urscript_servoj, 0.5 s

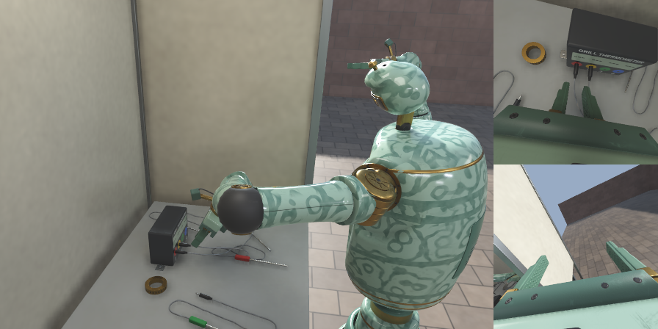R joints 20 69 53 111 -97 87 -24, 395 -444 487, 86 51 -7, 49 -85 -16, 110. L joints 120 65 -128 126 -151 83 71, 484 348 87, 48 23 -85, 42 -91 -1, 25. Torso joints 321. Base. Camera -154 1031 735, 52 -75 -41, -81 -58 3
servoj([0.3502, 1.2015, 0.9320, 1.9451, -1.6969, 1.5251, -0.4152]) # right
rq_move(0) # right
servoj([2.0905, 1.1383, -2.2329, 2.1948, -2.6362, 1.4467, 1.2343]) # left
rq_move(197) # left
set_torso([0.321])
set_base([0.000, 0.000, 0.0000])

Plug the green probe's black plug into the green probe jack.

servoj([0.3512, 1.2041, 0.9317, 1.9435, -1.6963, 1.5252, -0.4142]) # right
servoj([1.9793, 1.7105, -2.1069, 2.4513, -2.7161, 1.4040, 0.7654]) # left
set_base([0.000, 0.000, -0.0003])
